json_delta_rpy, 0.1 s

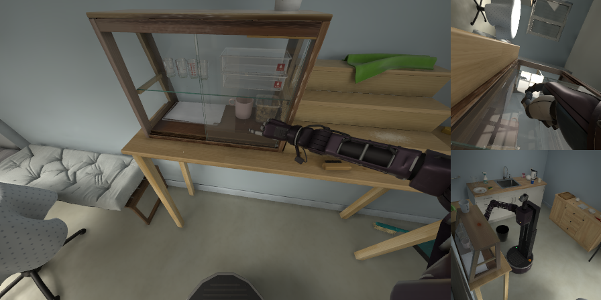R 595 -149 1100, 89 16 -42, -7 97 24, 0, tips 27 65 79, 24 93 102, 5 34 54, -9 32 49, -18 32 45. Base. Head 0 45. Camera 132 -3 1449, 71 0 -71, 0 -100 0

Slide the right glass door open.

{"arm": {"position": {"x": 0.5, "y": 3.2, "z": 0.8}}, "base": {"forward": -0.4, "left": 0.0, "turn_left": 0.0}}
